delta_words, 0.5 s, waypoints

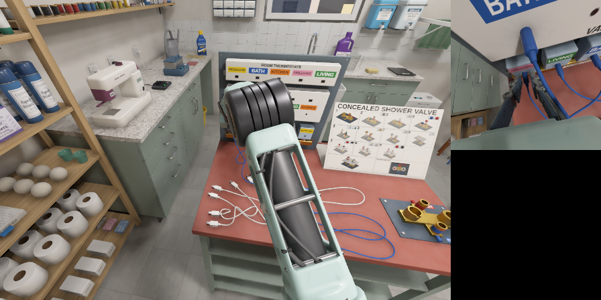R 43 514 763, 10 77 64, 99 0 -15, 23. Base. Camera 637, 0 64 77, 100 0 0

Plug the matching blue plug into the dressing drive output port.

R left 4 up 11 near 23 tipaway 0
